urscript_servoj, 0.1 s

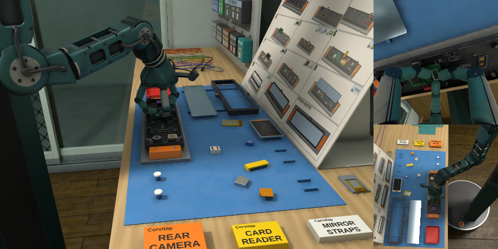R joints -66 -8 113 7 -65 173, 191 296 28, -4 1 -100, -28 -96 0, 16, tips 0 -19 136, 13 7 134, -14 8 136. Torso joints 739. Base. Camera 594 -423 370, -37 83 -41, 92 40 -2
servoj([-1.1575, -0.1472, 1.9660, 0.1215, -1.1319, 3.0136])
rq_move(227)
set_thumb([0.000, -0.019, 0.136])
set_index([0.013, 0.007, 0.134])
set_middle([-0.014, 0.008, 0.136])
set_torso([0.739])
set_base([0.000, 0.000, 0.0000])

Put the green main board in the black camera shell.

servoj([-1.1553, -0.1485, 1.9732, 0.1267, -1.1447, 3.0113])
rq_move(253)
set_thumb([0.000, -0.014, 0.133])
set_index([0.011, 0.002, 0.132])
set_middle([-0.010, 0.003, 0.132])
